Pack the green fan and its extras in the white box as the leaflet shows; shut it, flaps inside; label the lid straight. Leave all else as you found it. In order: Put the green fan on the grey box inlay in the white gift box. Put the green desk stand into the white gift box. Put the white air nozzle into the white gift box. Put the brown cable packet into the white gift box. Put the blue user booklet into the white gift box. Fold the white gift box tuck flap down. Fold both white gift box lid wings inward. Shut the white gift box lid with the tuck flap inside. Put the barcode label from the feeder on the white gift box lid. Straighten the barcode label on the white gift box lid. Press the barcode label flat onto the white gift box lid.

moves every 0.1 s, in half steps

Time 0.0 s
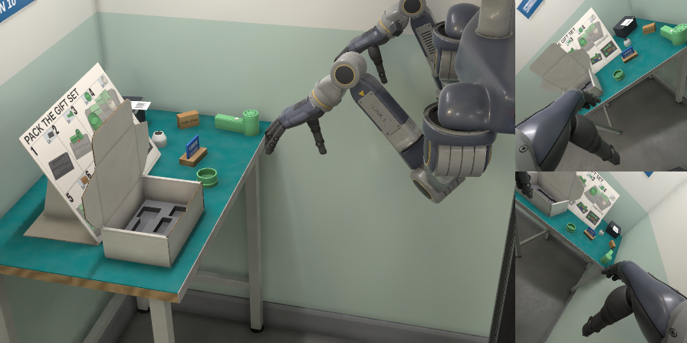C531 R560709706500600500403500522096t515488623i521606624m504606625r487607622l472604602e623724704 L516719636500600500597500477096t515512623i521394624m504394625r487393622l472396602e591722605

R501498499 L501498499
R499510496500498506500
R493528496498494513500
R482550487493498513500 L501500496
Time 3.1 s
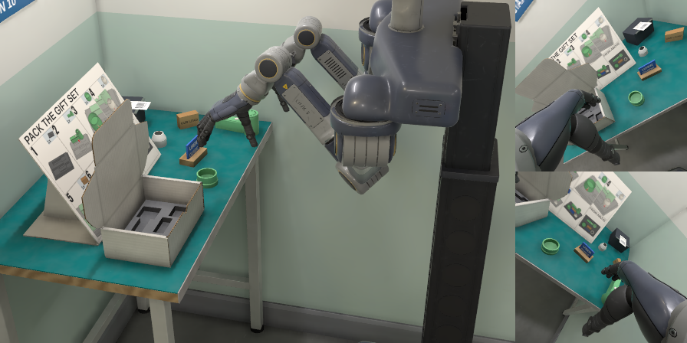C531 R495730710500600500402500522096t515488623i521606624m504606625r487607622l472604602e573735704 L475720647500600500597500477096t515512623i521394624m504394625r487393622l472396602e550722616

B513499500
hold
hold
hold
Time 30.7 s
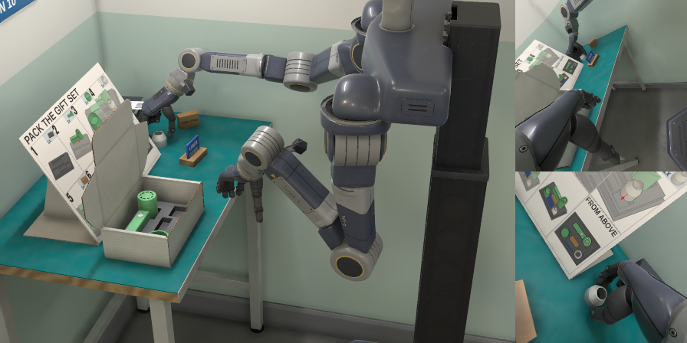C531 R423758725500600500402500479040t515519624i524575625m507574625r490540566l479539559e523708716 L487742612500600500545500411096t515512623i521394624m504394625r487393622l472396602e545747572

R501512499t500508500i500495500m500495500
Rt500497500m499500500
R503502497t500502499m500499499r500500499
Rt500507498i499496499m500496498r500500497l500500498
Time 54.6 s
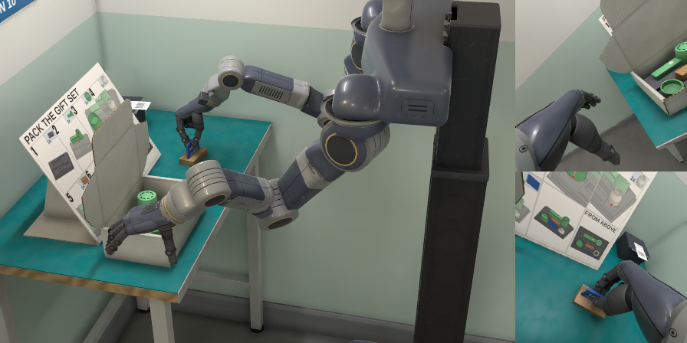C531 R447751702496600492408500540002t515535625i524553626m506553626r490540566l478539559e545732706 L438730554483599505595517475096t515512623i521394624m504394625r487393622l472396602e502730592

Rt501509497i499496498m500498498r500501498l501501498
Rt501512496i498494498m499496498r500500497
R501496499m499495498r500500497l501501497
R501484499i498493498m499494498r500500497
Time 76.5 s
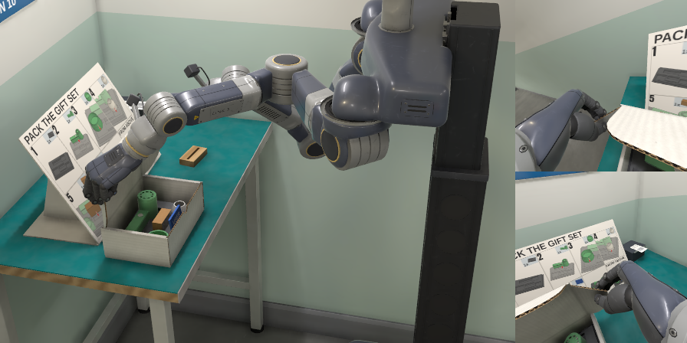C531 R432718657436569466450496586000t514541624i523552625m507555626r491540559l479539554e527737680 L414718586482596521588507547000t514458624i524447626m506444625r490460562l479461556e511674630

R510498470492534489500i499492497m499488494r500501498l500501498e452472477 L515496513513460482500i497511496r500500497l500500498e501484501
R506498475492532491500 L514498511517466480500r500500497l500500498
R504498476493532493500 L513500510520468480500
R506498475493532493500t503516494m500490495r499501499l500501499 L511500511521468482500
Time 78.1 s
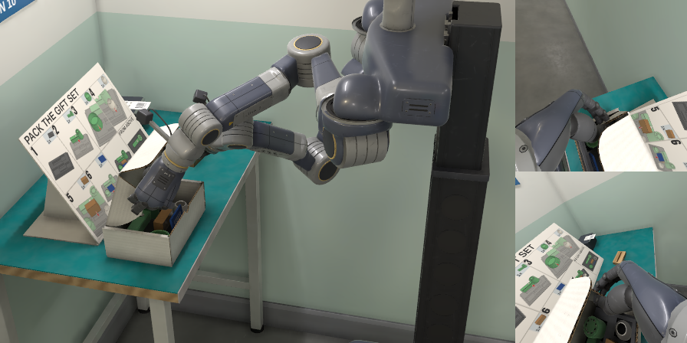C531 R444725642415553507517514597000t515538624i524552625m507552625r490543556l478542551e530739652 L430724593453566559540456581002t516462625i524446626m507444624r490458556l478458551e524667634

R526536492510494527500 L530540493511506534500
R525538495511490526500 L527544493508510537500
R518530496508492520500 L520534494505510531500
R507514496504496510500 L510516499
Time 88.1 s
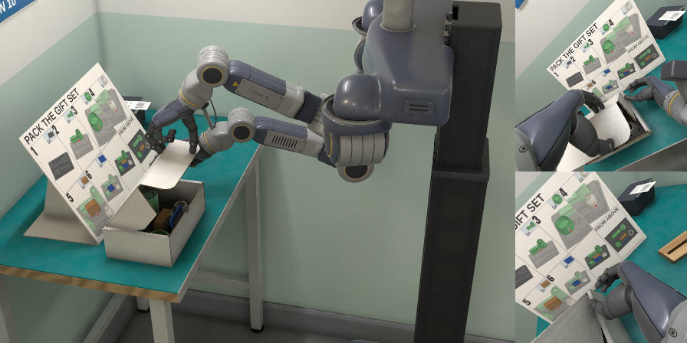C531 R431745654432541439448531580021t519528625i524565625m506564625r490540566l479539560e553747667 L448714629505600498597495475060t515491624i524415625m506415625r490460566l479461560e536699631

Rt493501500 Lt500499500m500501500
Rt492501499
Rt491502499 Lt500499501e483526489
Rt491502499 Le465552473
Rt490502499 L500500497t500500501e459562464
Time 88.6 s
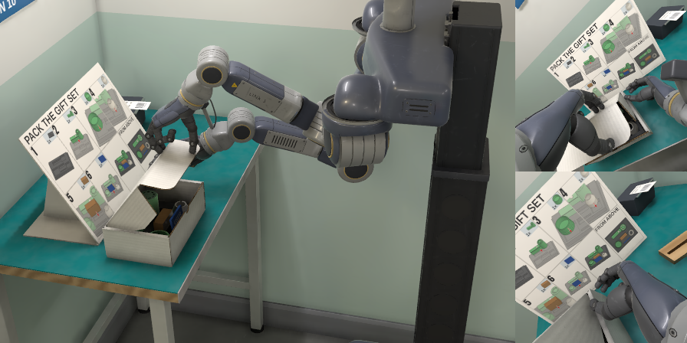C531 R431745654432541439448531579021t518528624i524565625m506564625r490540566l479539560e553747667 L448714629505600498597495475060t515490624i524415625m506415625r490460566l479461560e532705628

Rt490502499 Lm501501500e456556462
Rt490502499 L500500497e455552460
R501512496t489503499 Le455546457
Le454540456
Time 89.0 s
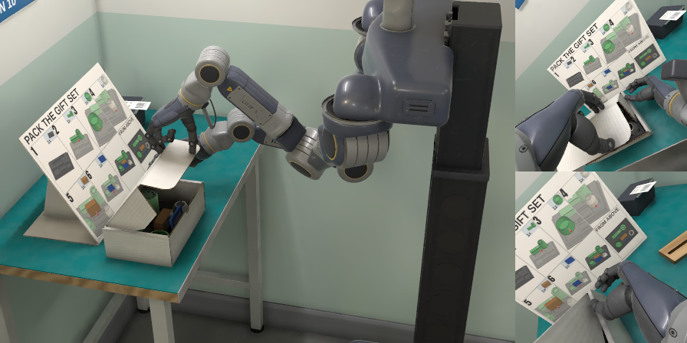C531 R431745654432540439448531579021t518529624i524565625m506564625r490540566l479539560e553747667 L447714629505600498597495475060t515490625i524416625m507416625r490460566l479461560e523717620

Rt489503499 Lm499500500e455534454
Rt488503498 Le456530456
Lt500500499e459524456
Rt487503498
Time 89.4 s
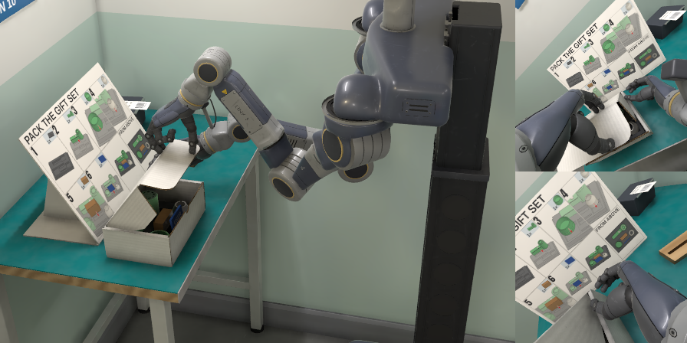C531 R431744653431540439448531579021t517529624i524565625m506564625r490540566l479539560e553747667 L448714629505600498597495475060t515490625i524416625m506416625r490460566l479461560e513723610

hold
Lt500501500
Rt487503498 L501500499
hold
Rt486503498 L501504499503500506500t501500500
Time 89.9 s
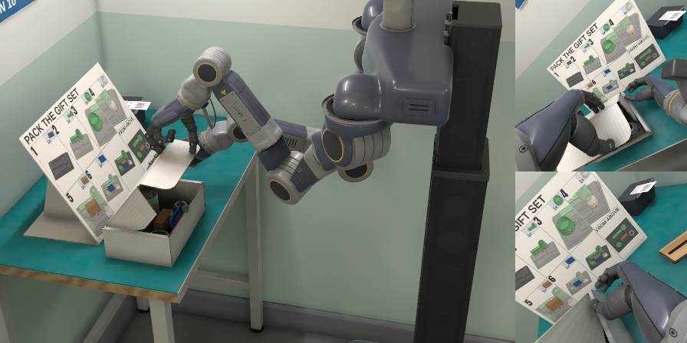C531 R431744653431540439448531579020t517529624i524565625m506564625r490540566l479539560e553747667 L447714629505600499597495475061t515491624i524415625m506415625r490460566l479461560e513723609

L503516500507502527500m501500500
L504530499512502547500
L509542497514502551500
Rt486503498 L510548496514500545500
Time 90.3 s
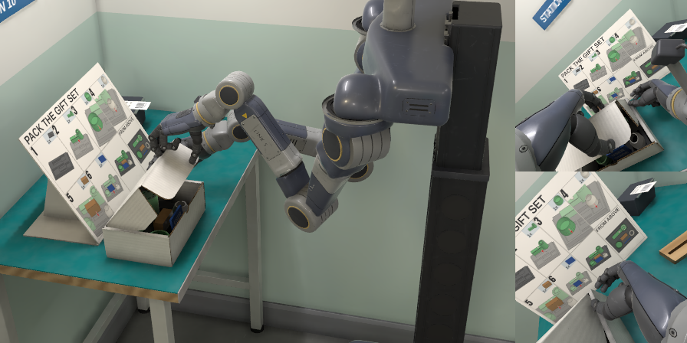C531 R431744653431540439448531579020t516529624i524565625m506564625r490540566l479539560e553747667 L447720629477597506594524475062t515492624i524416625m507415625r490460566l479461560e524737596

L504548499510500533500t500498501
Rt485503498 L497544500504500518500
Rt485502498 L491536503503500509500m499500500
L490528501
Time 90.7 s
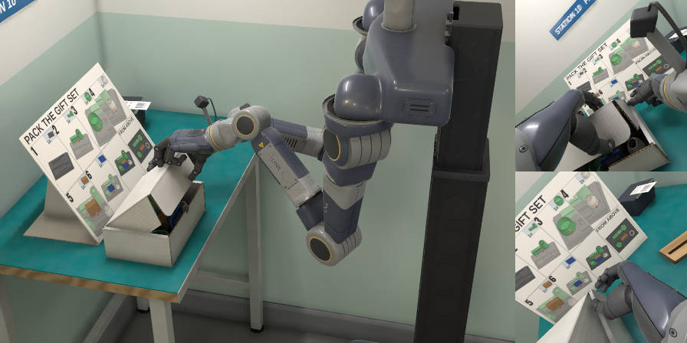C531 R431744653431540439448531579020t516530624i524565625m506564625r490540566l479539560e552747668 L447728629462592510589540476062t515492625i524416625m507415625r490460565l479461560e533745581

L492518500500500500500i500501500m500501500
Rt485502498 L492514500t501494500i500503500m500503500r500499500l500499499
Lt501492500i500504500m500504500r500499499l500500498
Rt485501498 L493508501500500497500r500499498l501500497
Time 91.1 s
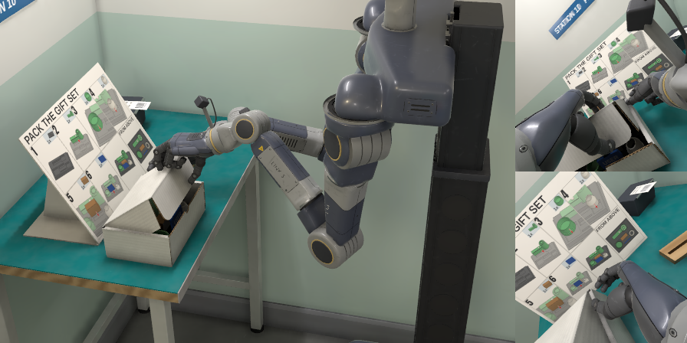C531 R431744653431540439448531580019t516530624i524565625m506564625r490540566l479539560e552747667 L446730629461592510588540476060t515492625i524417625m506417625r490460563l479461559e534745580

Lr500499498l501500497
Rt485501498 Lt500491500
Lr499499498l500499498
hold
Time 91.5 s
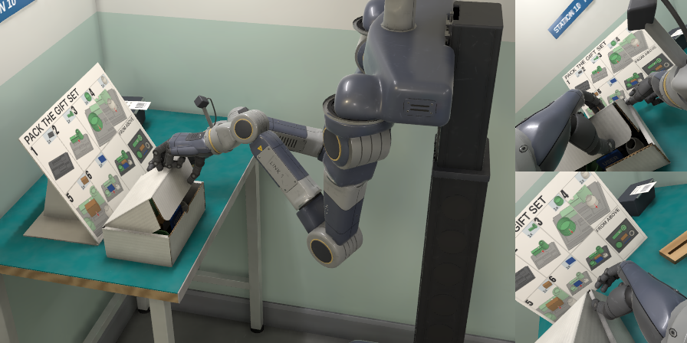C531 R431744653431540439448531580020t515530624i524565625m506564625r490540566l479539560e552747667 L446730630462592510589540476058t515492625i524418625m506418625r490459561l479461556e533745580

Rt485501498 Lt500493499r500499498l500499498
Lt501495499i500501500m500501500
Rt485501498 Lt501497500m500499500
L497508500501500501500t501498500i500499500r500501501
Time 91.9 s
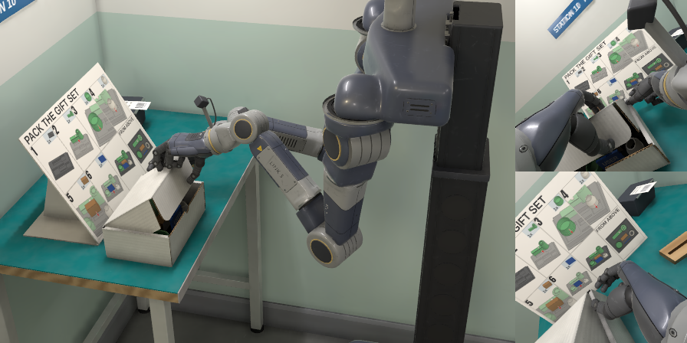C531 R431744653431540439448531580020t515530625i524565625m506564625r490540566l479539560e552747667 L446730630462592510589540476058t515491624i524418625m506418625r490458559l479460554e533745580

Rt486500498 L497518500503500506500t500498500r500501502l500501501
L497528500501500510500t500498500r500501503l500501502
L499536499501500510500i500498500m500498500r500501507l500501505
L499538499
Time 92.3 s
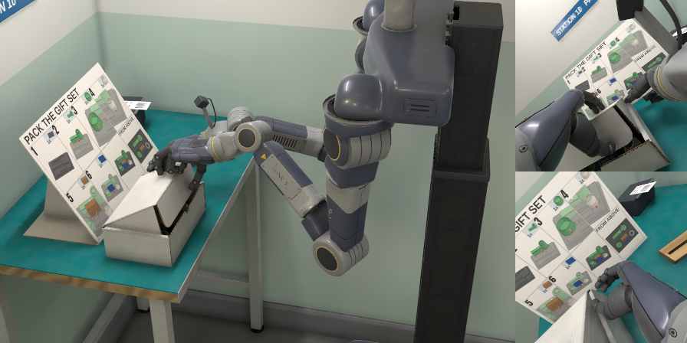C531 R431744653431540439448531580020t516530624i524565625m506564625r490540566l479539560e552747668 L446734630456589511586545477063t515495624i524417625m506417625r490459560l478461556e537747573

Rt486500498 L497528500499500490500t501494500r499501507
L494514500497500486500t501493500
L494504500t501492500r499500505
R503516497t487500499 Lt501491500r500500504
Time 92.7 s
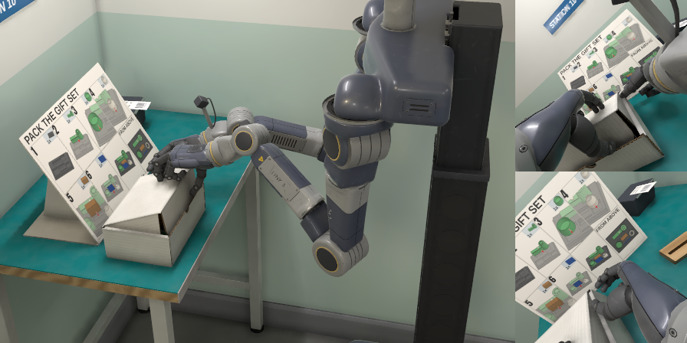C531 R431744653431540439448531580021t515529624i524565625m506564625r490540566l479539560e552747668 L446738630461592510588540476065t515495624i524416625m506415625r490460566l478461559e536746574

R501500499500500500500 L501500499t501490500
Lt501490500
Lt501490500r500500501
Rt492501499 Lt501489500
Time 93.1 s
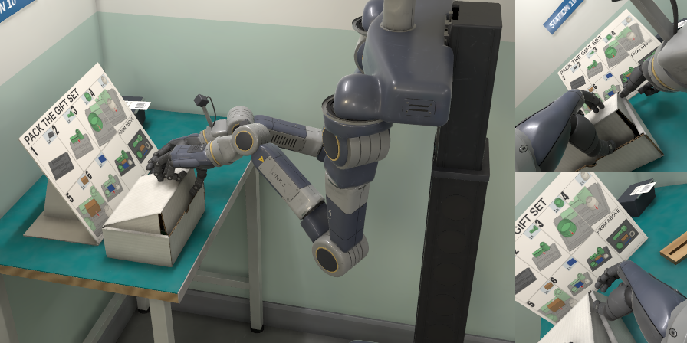C531 R430743654431539439448531579021t511529624i524565625m506564625r490540566l479539560e552747668 L446738630462592510589540476064t515494624i524415625m506415625r490460568l478461559e536746574

Rt493501499 Lr500500499
Rt494501499 Lt501489500i499501500m500501501
R501512499503498497500 L497502500499500499500m500502501
R503522497504498496500t495501499 L494504500499498493500t501490500r501500498
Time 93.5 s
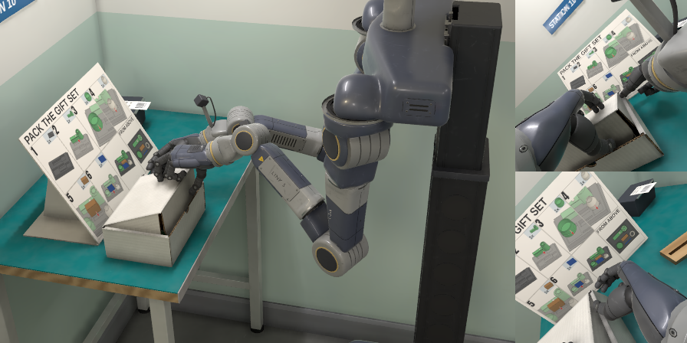C531 R431743654431539439448531579021t512529624i524565625m506564625r490540566l479539560e552747668 L446738630462592510589539476061t515491624i523415625m506415626r490460568l478461559e536746575

R504530496506498494500t495501499 L493508501497498483500i500502500
Rt494502499 L497512500493498473500r500500499
R500522497 L499516499490500465500
L499518499490500462500i500501501m501504500
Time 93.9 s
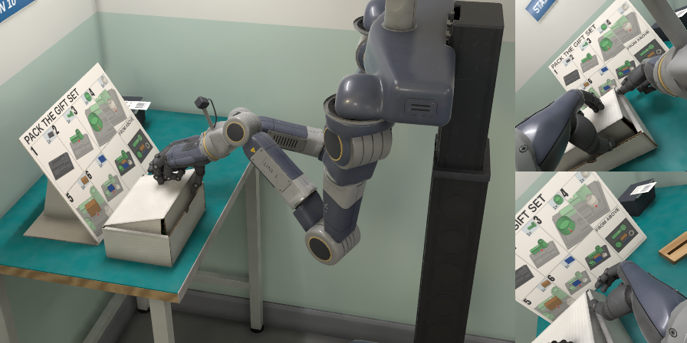C531 R431745654432541439447530579022t518528625i524565625m506564625r490540566l479539560e553747667 L447739630478597506594523475060t515490625i523416625m506414626r490460566l478461559e531744583

R499514496t489503499 L499516499490500462500t500492499
R499502496t488504499 L497516500489500463500i501500500m501505500
R499490496 L497514500492500469500
R501482499 L499508499496500482500m500504500
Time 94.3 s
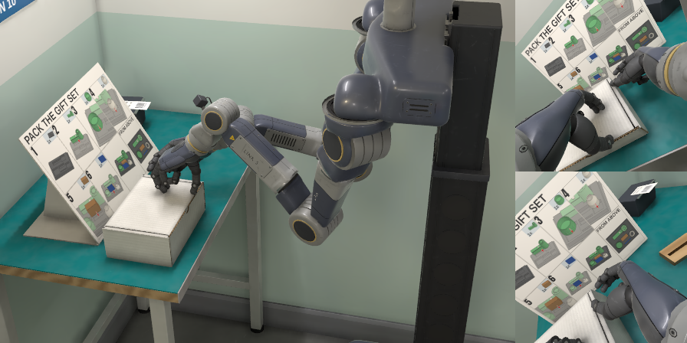C531 R431744654432542439448531579021t514529625i524565625m506564625r490540566l479539560e552747668 L447742629502600499597498475051t516483624i524417626m507417625r490460566l478461559e524739593

R506474506t493503499 L503498497t500505500i500498500
R508462520t497502499 L504482499499500496500t499507501m499501500
R510464524t505499500 L504472499t499507501
R506480514t507498501 L501480499t500504500m500498500
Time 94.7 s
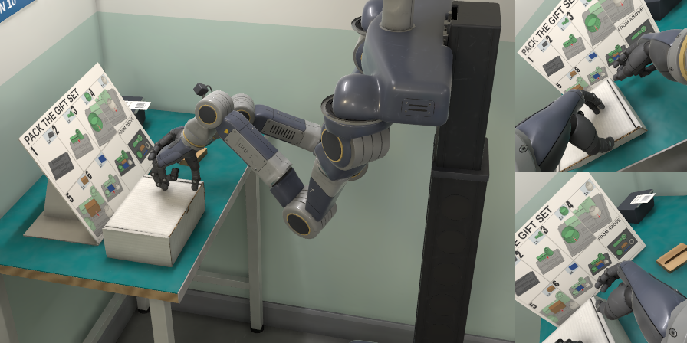C531 R432737657433543440448530580018t508531624i524565625m506564625r490540566l479539560e550746668 L448738629506600499597494475057t515489625i524415626m506419625r490460566l478461559e521737596

Rt507498501
R501498499
Lm500499500
L501498499
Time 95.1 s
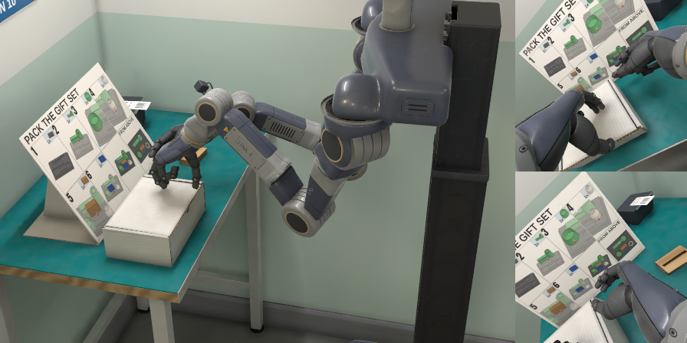C531 R432736658433543440448530580020t515529625i524565625m506564625r490540566l479539560e550746669 L448738629506600498597494475060t515490624i524415626m507416625r490460566l478461559e521736596

L500494500501500501500
L496486501506500503500
L490474504510498504500e486496500
L484462504513498507500e475494497
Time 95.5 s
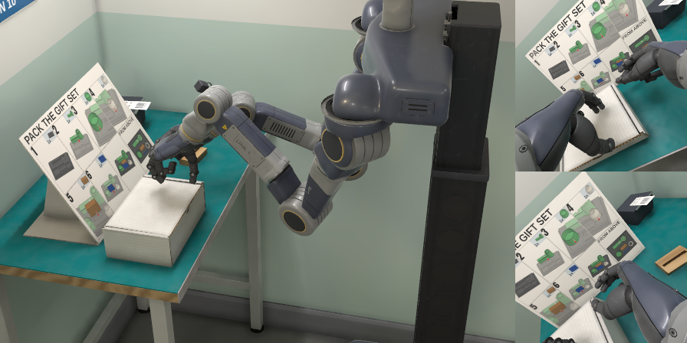C531 R432737658433543440448530580020t515529625i524565625m506564625r490540566l479539560e550746669 L446734630503600504597498475060t515490624i524415626m507416625r490460566l478461559e519736596

L483450506514498509500e469492494
L480438506518498510500e462488493
L477428503521498513500e456488487
L477422500521498516500e451486481
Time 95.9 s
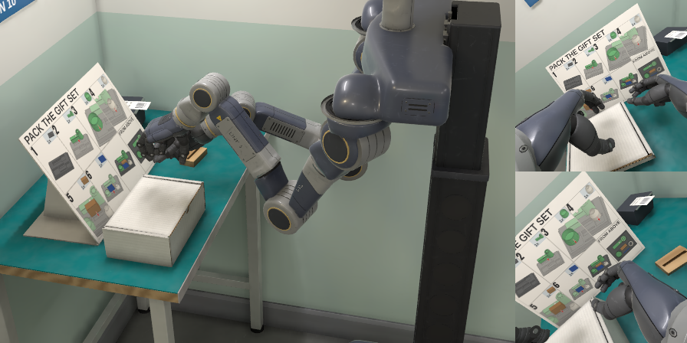C531 R432737658433543440448530580020t515529625i524565625m506564625r490540566l479539560e550746668 L440719632494598517597510477060t515490624i524415626m507416625r490460566l478461559e511733595

L480416497521500516500e445484476
L484412493521502516500e441482468
L490414490520502517500e439480461
L496418487517504517500e438478451
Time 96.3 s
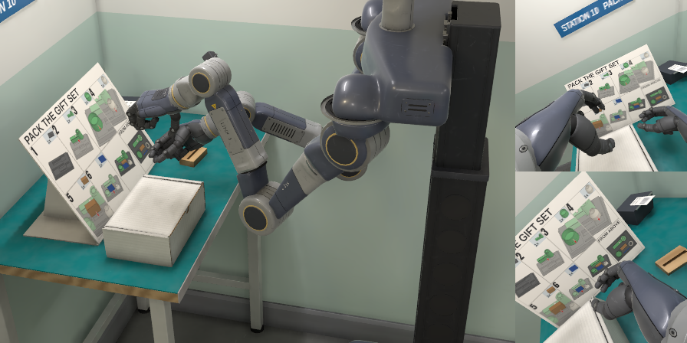C531 R432737658433543440448530580020t515529625i524565625m506564625r490540566l479539560e550746668 L437700631482593532594525479060t515490624i524415626m507416625r490460566l478461559e498729588

L502424482511506517500e440474442
L507436479507506516500e442472433
L514450477504506513500e448470425
L520466475500506508500e454470416
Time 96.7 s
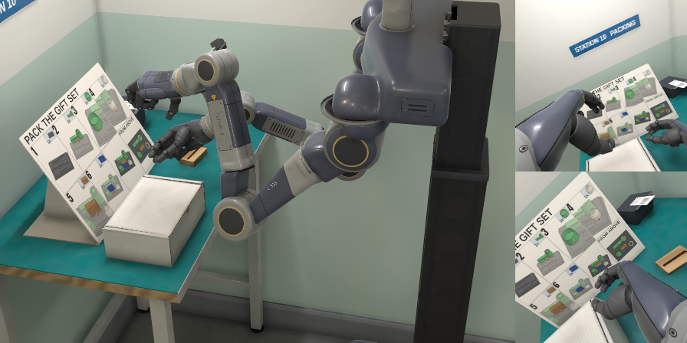C531 R432736657433542440448530580020t515529625i524565625m506564625r490540566l479539560e550746669 L438687627474589536590536476060t515490624i524415626m507416625r490460566l478461559e486723573

L523484472494506506500e461468412
L524504468490506501500e471468408
L526520463487506496500e481466404
L526532458483502491500e488464405
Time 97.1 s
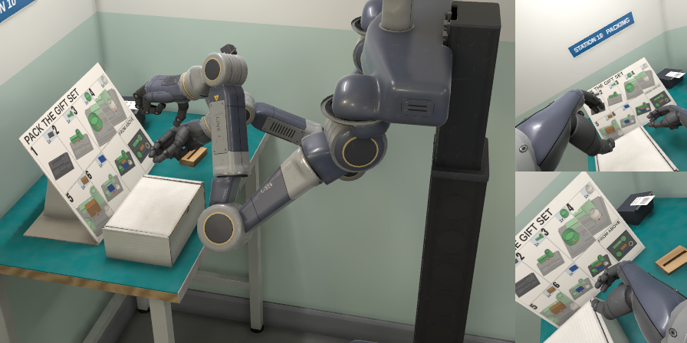C531 R432736657433543440448530580020t515529625i524565625m506564625r490540566l479539560e550746669 L443690619475592530589534469060t515490624i524415626m507416625r490460566l478461559e479716553

L527544454480500489500e496464408
L529552449480498486500e506466412
L529556446480496483500e512468418
L530558445480496480500e516468425
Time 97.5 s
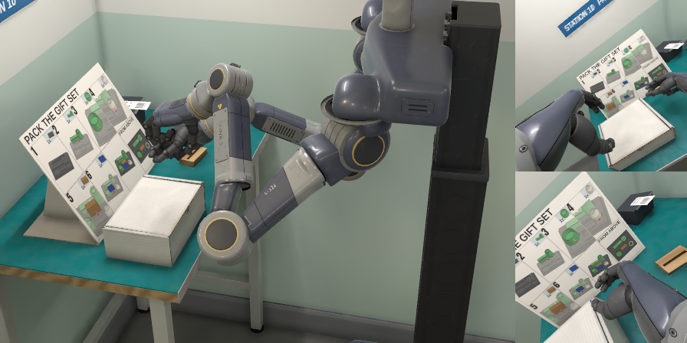C531 R432737657433543440448530580020t515529625i524565625m506564625r490540566l479539560e550746668 L449702607486598514593519468060t515490624i524415626m507416625r490460566l478461559e480708533

L531556446482494479500e519474431
L530550448485494482500e522472442
L529544452486494483500e522476451
L527538459489492483500e519480459
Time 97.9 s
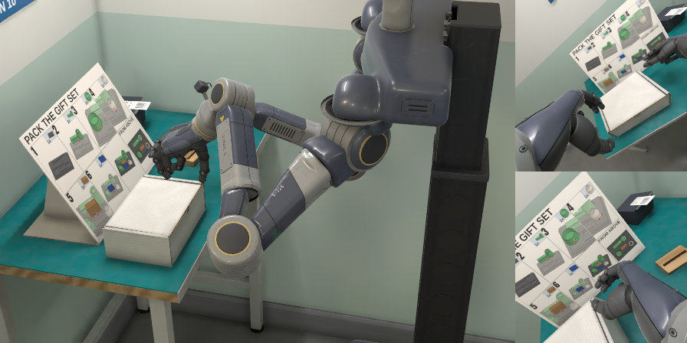C531 R432737657433543440448530580020t515529625i524565625m506564625r490540566l479539560e550746668 L456713595499600503596502471060t515490624i524415626m507416625r490460566l478461559e485703520

L523530466490494487500e516484470
L519520476493496490500e511488477
L513512485496498493500e507492490
L506504494497498497500e501496496
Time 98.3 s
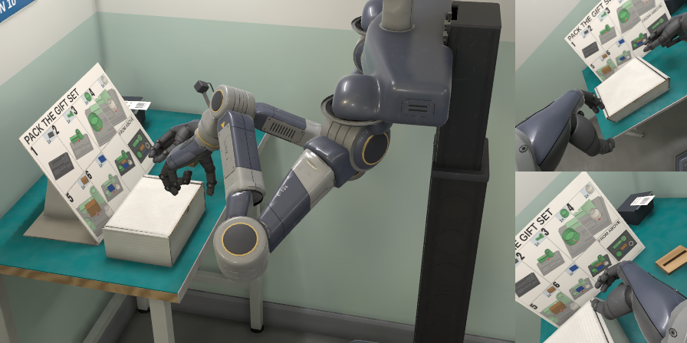C531 R432737657433543440448530580020t515529625i524565625m506564625r490540566l479539560e550746669 L460718590506600499596494474060t515490624i524415626m507416625r490460566l478461559e488700514

L503500500
hold
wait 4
L503498503
hold
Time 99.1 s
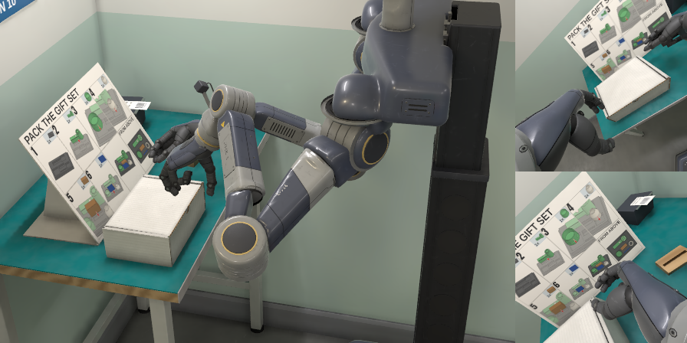C531 R432737657433543440448530580020t515529625i524565625m506564625r490540566l479539560e550746668 L460717591506600498597494475060t515490624i524415626m507416625r490460566l478461559e488700515

hold
R498496524511496503500t500501500i500499500m500499500 L486498506501512499500t500498500i500501500m500502500
R493494552525492506500t500504499 L469498511500526497500t500494500i500505500m500505500
R485494579537490509500t501508498i500497499m500497499r500500498l500500498 L457502514500540494500
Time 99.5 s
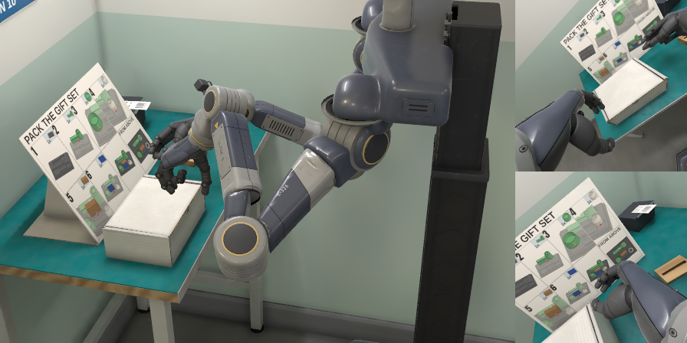C531 R431736663433547442445522580018t515531624i524564625m506564625r490540566l479539560e549746669 L456717592507600498594493465056t515489624i524417626m507418625r490460566l478461559e488700514

R478496597545486512500t500502500i500499500m500499500r499500500l501500500 L449506517500552494500t500495500i500505500m500505500
R479498607549482513500t500498500r500500501 L445510526499556496500i500501500m500502500
R485504613551478512500t499496501r500500501l500500501 L445516541496558496500t500490499i499505499m500505499r500500498l501500499
R499512613549470505500 L440522553493560499500t500498500i500502500m500502500r500500499l501500500
